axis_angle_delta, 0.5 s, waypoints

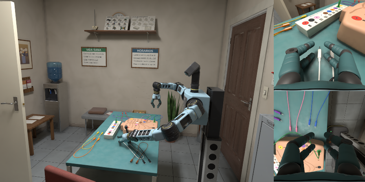R 365 -322 197, 0 -8 -100, -100 0 0, 23, tips 18 -20 131, 19 20 131, -19 20 131, -19 -19 131. L 615 132 31, 62 -63 -47, -71 -70 -1, 23, tips 19 19 131, 19 -20 131, -19 -20 131, -19 19 131. Base. Camera 300 1440 693, 15 -97 -19, -99 -16 2

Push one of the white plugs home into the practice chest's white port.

right position: 0.0 0.0 0.0; rotation: -0.96 0.28 0.00 0.1; gripper: 2.3; thumb: 0.0 0.0 0.0; index: 0.0 0.0 0.0; middle: 0.0 0.0 0.0; ring: 0.0 0.0 0.0
left position: 0.0 0.0 -0.3; gripper: 2.3; thumb: 0.0 0.1 0.0; index: 0.0 0.0 0.0; middle: 0.0 0.0 0.0; ring: 0.0 0.1 -0.1
base: 0.0 0.0 0.0
